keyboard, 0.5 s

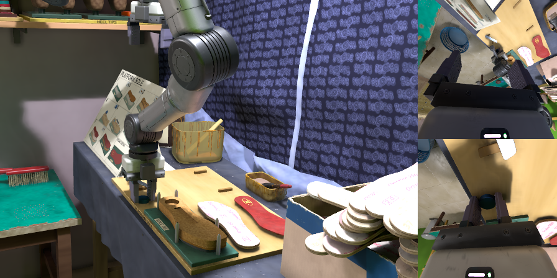R -143 463 1088, 0 100 0, 91 0 41, 30. L -156 105 1303, 0 100 0, 88 0 -48, 94. Camera 493, 1 27 96, 100 -5 0

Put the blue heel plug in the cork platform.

R> r10 x7
